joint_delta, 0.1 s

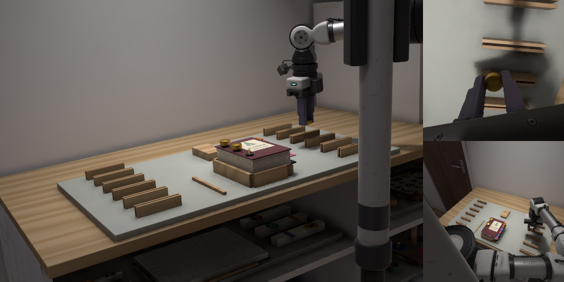R joints 48 87 -96 107 85 -85 20, 719 47 87, 0 1 -100, 63 -78 0, 24. Torso joints 690. Base. Camera -612 524 418, 95 -15 -26, -18 -98 -8

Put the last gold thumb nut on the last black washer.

R492522516540524489286476 B500500500
